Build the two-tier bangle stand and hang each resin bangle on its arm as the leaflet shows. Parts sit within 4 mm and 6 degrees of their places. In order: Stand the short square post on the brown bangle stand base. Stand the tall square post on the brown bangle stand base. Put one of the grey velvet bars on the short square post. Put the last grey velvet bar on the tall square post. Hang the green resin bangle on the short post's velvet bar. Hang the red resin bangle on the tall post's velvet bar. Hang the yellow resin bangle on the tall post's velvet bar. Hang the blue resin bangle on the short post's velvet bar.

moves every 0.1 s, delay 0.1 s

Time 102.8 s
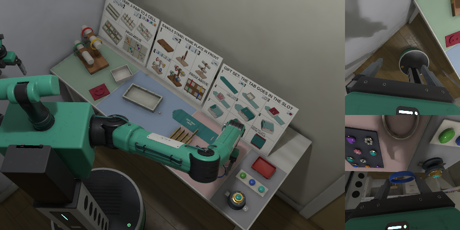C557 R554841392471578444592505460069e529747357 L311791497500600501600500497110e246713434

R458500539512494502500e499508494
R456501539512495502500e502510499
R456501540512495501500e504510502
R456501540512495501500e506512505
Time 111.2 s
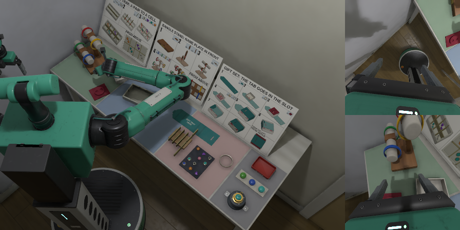C557 R404839546460571558582500557089e512797477 L311791497500600501600500497110e246713434

done
